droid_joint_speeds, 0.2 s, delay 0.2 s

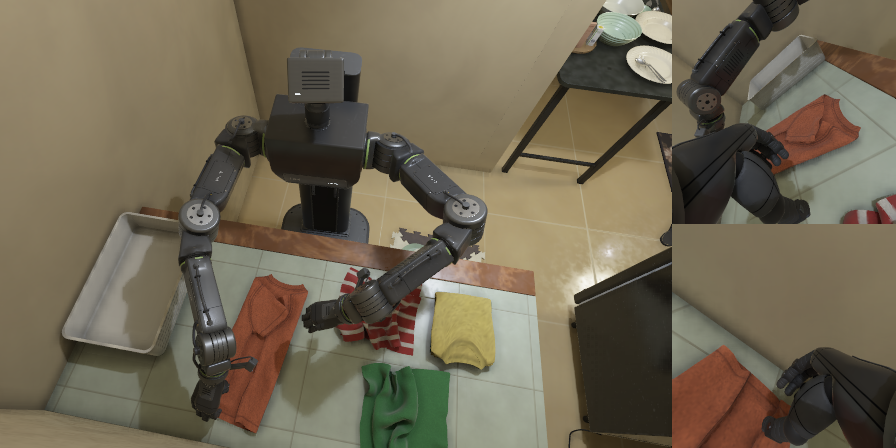R joints 98 11 -109 41 81 -57 49, 749 -137 921, 2 0 -100, 98 -20 2, 34, tips 13 15 104, 18 61 105, 3 61 105, -11 62 103, -23 63 92. L joints 112 38 -106 89 130 -58 -41, 535 83 992, 0 0 -100, -15 99 0, 50, tips 13 -8 104, 18 -70 105, 3 -70 105, -10 -71 102, -24 -73 92. Torso joints 619. Base. Camera 752 119 1909, -46 -4 -89, -12 99 2

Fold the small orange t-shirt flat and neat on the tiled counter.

[-0.15, -0.16, 0.04, -0.30, 0.00, 0.09, -0.11, 0.65, 0.000, 0.005, 0.000, 0.000, -0.005, 0.000, 0.000, 0.000, 0.000, 0.000, 0.000, 0.000, 0.000, 0.000, 0.000, 0.00, 0.00, 0.00, 0.00, 0.00, 0.00, 0.00, 0.38, 0.000, 0.000, 0.000, 0.000, 0.000, 0.000, 0.000, 0.000, 0.000, 0.000, 0.000, 0.000, 0.000, 0.000, 0.000, 0.000, 0.000, 0.000, 0.00]
